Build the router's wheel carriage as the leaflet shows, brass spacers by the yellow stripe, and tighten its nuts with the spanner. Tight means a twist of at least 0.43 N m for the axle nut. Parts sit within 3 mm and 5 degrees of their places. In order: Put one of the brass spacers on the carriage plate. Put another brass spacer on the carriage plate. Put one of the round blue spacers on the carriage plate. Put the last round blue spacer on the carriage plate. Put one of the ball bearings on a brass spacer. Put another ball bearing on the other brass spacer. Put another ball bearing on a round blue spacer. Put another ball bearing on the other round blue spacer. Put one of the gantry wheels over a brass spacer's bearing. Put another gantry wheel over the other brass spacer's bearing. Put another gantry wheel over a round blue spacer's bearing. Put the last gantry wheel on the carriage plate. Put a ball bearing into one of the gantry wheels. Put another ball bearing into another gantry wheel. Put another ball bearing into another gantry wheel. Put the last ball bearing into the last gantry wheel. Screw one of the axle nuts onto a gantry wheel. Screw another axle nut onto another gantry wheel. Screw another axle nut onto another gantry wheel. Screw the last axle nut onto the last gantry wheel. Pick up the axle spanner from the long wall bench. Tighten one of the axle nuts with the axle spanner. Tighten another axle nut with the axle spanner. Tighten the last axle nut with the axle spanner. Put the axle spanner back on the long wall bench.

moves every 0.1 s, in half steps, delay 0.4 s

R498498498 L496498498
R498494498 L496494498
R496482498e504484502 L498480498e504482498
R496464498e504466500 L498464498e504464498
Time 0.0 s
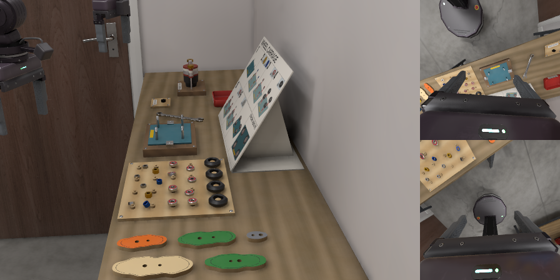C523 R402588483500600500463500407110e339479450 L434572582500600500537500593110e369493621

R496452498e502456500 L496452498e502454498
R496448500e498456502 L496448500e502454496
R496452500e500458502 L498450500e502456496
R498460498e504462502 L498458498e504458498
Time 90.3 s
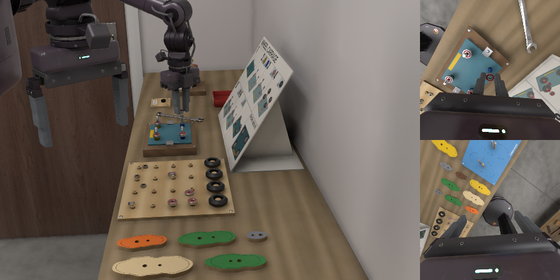C523 R452567416500600500423500436110e395486369 L476625597500600500579500561021e409527611

L498510500
L498510500
L498514498
L498520498
L498522498
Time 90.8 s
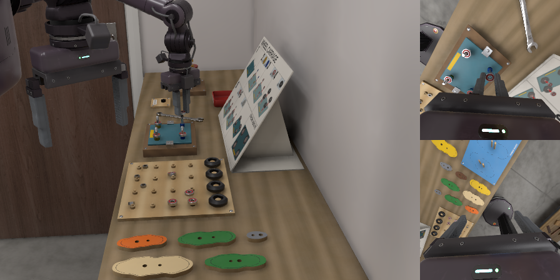C523 R452567416500600500423500436110e395486369 L476627597500600500579500561021e410527611

L498522498
L498516498
L498508500
L498502500
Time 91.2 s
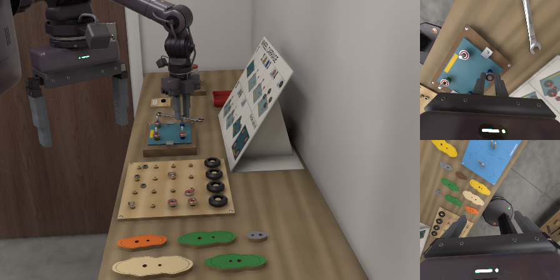C523 R452567416500600500423500436110e395486369 L476631597500600500579500561021e411528610

hold
hold
hold
hold
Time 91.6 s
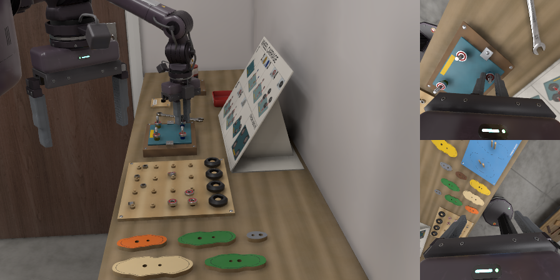C523 R452567416500600500423500436110e395486369 L476634597500600500579500561021e412529610

hold
hold
hold
L498498500500500500510
L498498500500500500507
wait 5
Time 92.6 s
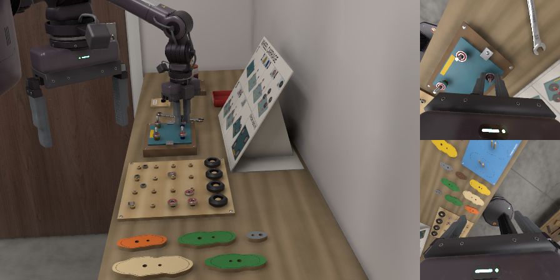C523 R452567416500600500423500436110e395486369 L476634597500600500579500561027e413529610

hold
L496474498
L498452496
L505448484
L510458465500504500523
L523472434500506500500
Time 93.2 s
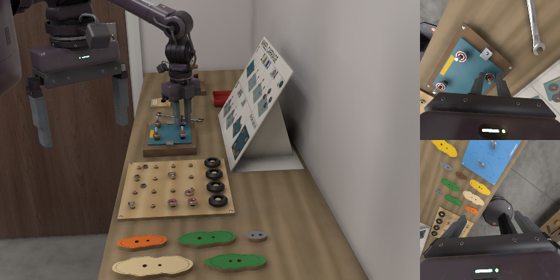C523 R452567416500600500423500436110e395486369 L476634597500600500579500561028e412529610

L534484407500508500500
L539492393500510500500e571494459
L540496389500512500500e577492453
L540496389500512500500e578494444
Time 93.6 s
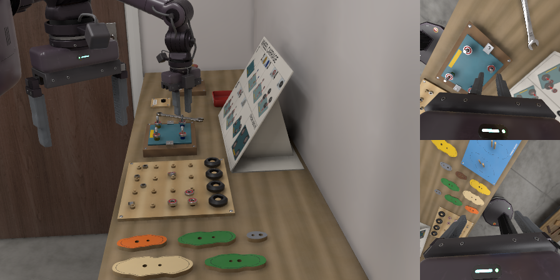C523 R451567416500600500423500436110e395486369 L477624594500600500580500561028e411527610

L538498389500510500500
L537506391500510500500
L535518399500510500500
L528534420500508498500
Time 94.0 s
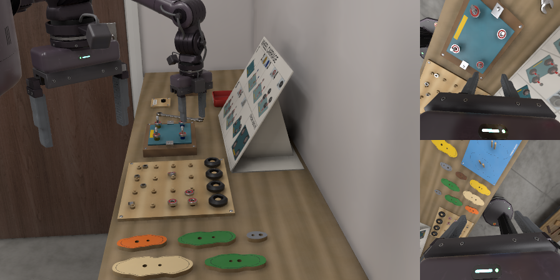C523 R452567416500600500423500436110e395486369 L486622572500600500584500554051e425525603

L520546442500508498500
L510548469
L503540490
L500522500498502500500
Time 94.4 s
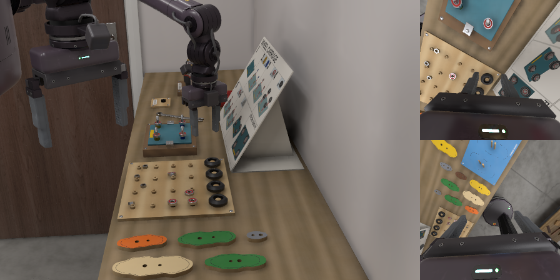C523 R452567416500600500423500436110e395486368 L495624549499600500588500548051e440527589

hold
hold
L496498500
L498502500
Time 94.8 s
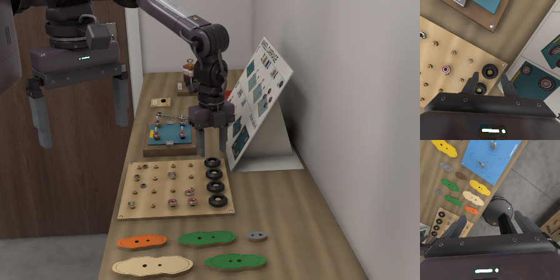C523 R452567415500600500423500436110e395486368 L498634540500600501589500545051e446532581

L498514500e505500490
L496526500
L498528500
L496524500
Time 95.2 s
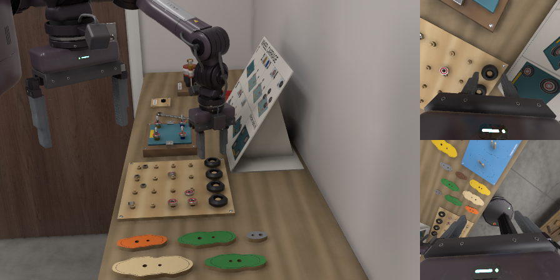C523 R452567416500600500423500436110e395486368 L498635540499600500590501544051e446533581

L498512502500500498500
hold
hold
L496498500500500500485
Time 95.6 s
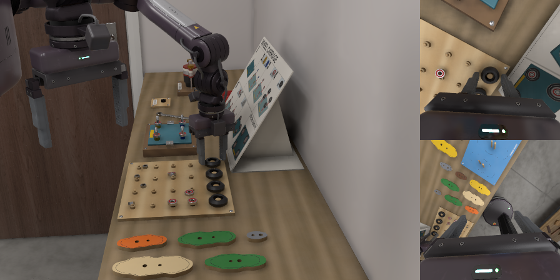C523 R452567415500600500423500436110e395486368 L498640540499600500590501544051e447534579

hold
L498498500
hold
hold
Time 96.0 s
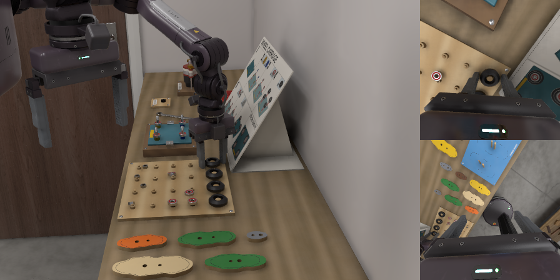C523 R452567416500600500423500436110e395486368 L498642540500600500590500544051e447535579

hold
hold
L498498500500500500504
hold
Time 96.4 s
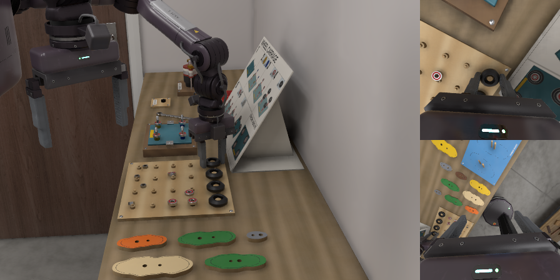C523 R452567416500600500423500436110e395486368 L498642540500600500590500544043e447535579

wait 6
L498470500
L494442502
L481420513
L464416529
L443430548
L422456564
L411478572e423488572
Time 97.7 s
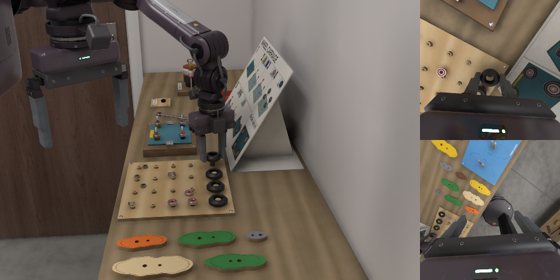C523 R452567415500600500423500436110e395486368 L498636540500600500590500544043e446532581

L409492575e416492566
L411500574
L415504568
L426508557
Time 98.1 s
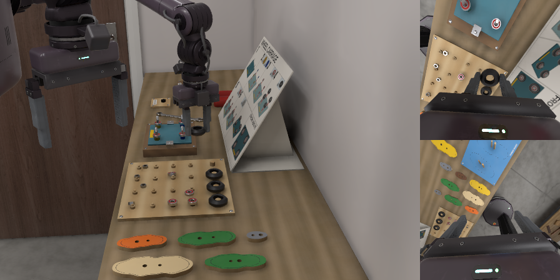C523 R452567415500600500423500436110e395486368 L486621550500600500590500544043e434526595

L443512544
L466518528
L483518513
L494510502
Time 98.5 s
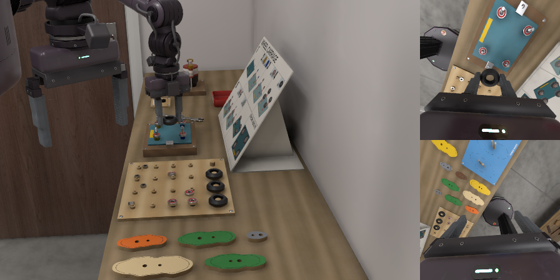C523 R452567416500600500423500436110e395486369 L467621566500600500590500544043e413526609

hold
L498500498
hold
hold
